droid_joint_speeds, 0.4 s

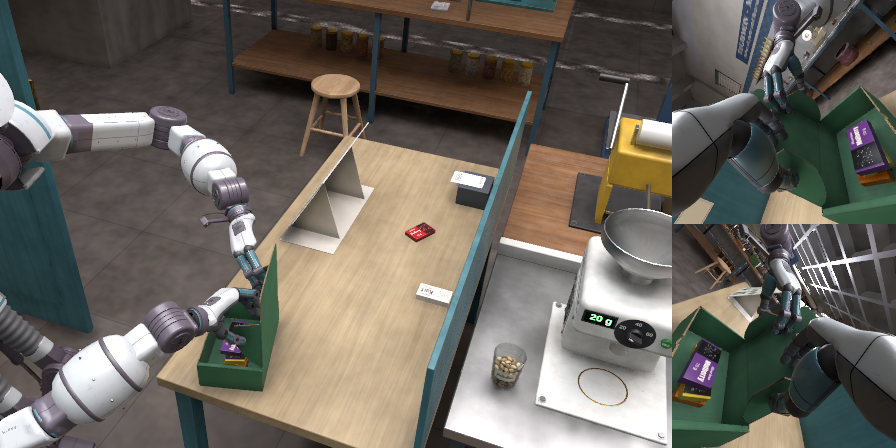R joints 65 44 -36 110 73 -47 -39, 764 -99 976, 50 26 -83, 24 88 42, 55, tips 23 20 153, 30 95 154, 6 96 154. L joints 90 54 -71 110 79 -26 -31, 761 70 976, 50 -28 -82, -19 89 -42, 55, tips 22 -20 153, 30 -96 155, 5 -96 155. Torso joints 442. Base. Camera 1078 -1207 2135, -8 80 -60, 99 12 3

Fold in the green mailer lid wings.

[-0.06, 0.13, 0.22, -0.21, 0.79, -0.04, -0.63, 0.59, -0.003, 0.010, -0.001, 0.000, -0.009, -0.001, 0.001, -0.006, -0.002, -0.17, 0.14, 0.30, -0.20, 1.21, -0.14, -1.19, 0.60, -0.003, -0.012, -0.001, 0.000, 0.010, 0.001, 0.000, 0.007, 0.000, 0.000, 0.000, 0.000, 0.000]
